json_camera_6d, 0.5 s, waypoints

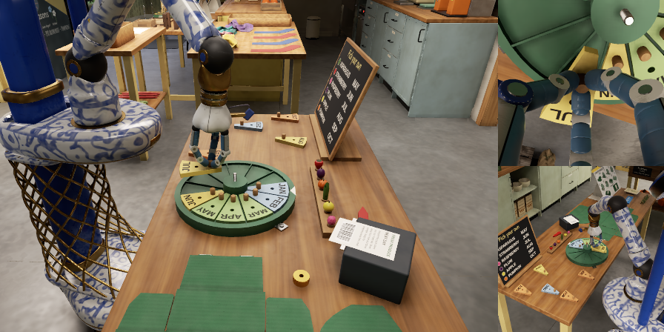R -94 -14 884, -10 86 49, -14 48 -87, 7, tips 0 -10 146, 11 6 146, -10 6 147. Base. Camera 527, 0 -87 -50
{"arm": {"position": [-0.094, -0.014, 0.884], "rotation": [0.985, 0.155, -0.072, -0.139, 0.480, -0.866], "gripper": 0.007, "thumb": [0.000, -0.010, 0.146], "index": [0.011, 0.006, 0.146], "middle": [-0.010, 0.006, 0.147]}, "base": [0.000, 0.000, 0.000]}

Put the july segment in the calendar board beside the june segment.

{"arm": {"position": [-0.096, 0.022, 0.891], "rotation": [0.962, 0.215, -0.166, -0.249, 0.453, -0.856], "gripper": 0.000, "thumb": [0.000, 0.000, 0.141], "index": [-0.002, 0.000, 0.139], "middle": [0.004, -0.003, 0.138]}, "base": [0.000, 0.000, 0.000]}
